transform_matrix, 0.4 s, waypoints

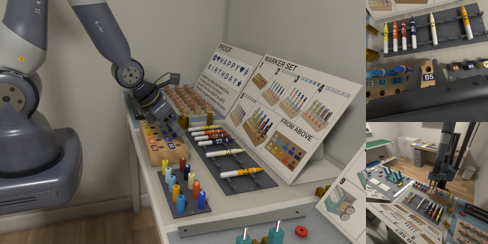R 445 31 100, 60 5 -80, 11 -99 2, 26. Base. Camera 247 -653 441, 27 87 -41, 96 -29 2
matrix: 0.794 0.115 0.597 0.445 0.104 -0.993 0.052 0.031 0.599 0.021 -0.801 0.100; gripper: 0.026
base: 0.000 0.000 0.000

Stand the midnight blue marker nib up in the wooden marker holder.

matrix: 0.934 0.070 0.349 0.487 0.070 -0.997 0.013 0.026 0.349 0.013 -0.937 0.109
